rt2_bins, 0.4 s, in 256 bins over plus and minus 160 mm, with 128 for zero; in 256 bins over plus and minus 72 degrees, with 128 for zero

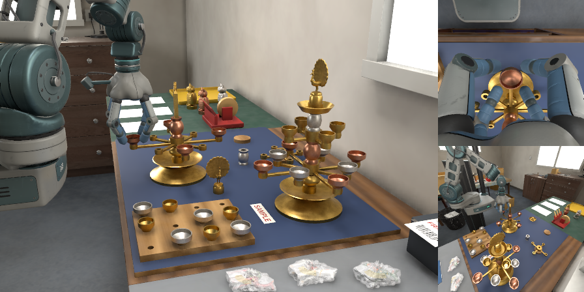R 332 165 137, 0 0 -100, 71 71 0, 50, tips 0 -34 157, 34 0 157, 0 35 157, -34 0 157. Base. Camera 270 -872 460, 25 91 -33, 96 -27 0

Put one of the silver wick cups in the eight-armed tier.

0 127 96 146 128 128 128 173 128 128 128 128 128 128 128 128 128 128 128 128 128 128 128
